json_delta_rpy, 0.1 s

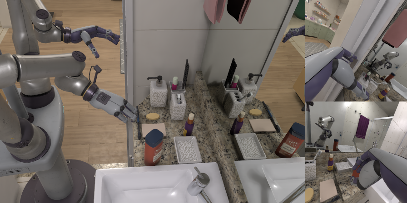R 432 -268 171, 54 -1 -84, 56 -75 36, 21, tips 17 32 135, 24 70 137, 5 70 136, -11 30 86. L 379 42 263, 69 -63 -36, -71 -69 -14, 106, tips 17 12 136, 28 -115 137, 6 -116 138, -18 -116 134. Camera 353 -892 883, 17 68 -71, 98 -20 5

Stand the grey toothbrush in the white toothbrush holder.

{"right": {"position": {"x": 6.4, "y": 13.3, "z": -13.1}, "rotation": {"roll": -1.6, "pitch": 4.0, "yaw": 4.6}, "grip": 0.14, "thumb": {"thumb_x": 0.8, "thumb_y": 7.9, "thumb_z": -2.5}, "index": {"index_x": -0.2, "index_y": -4.5, "index_z": -1.8}, "middle": {"middle_x": 0.0, "middle_y": -4.5, "middle_z": -1.8}, "ring": {"ring_x": 0.0, "ring_y": -0.4, "ring_z": -3.6}}}
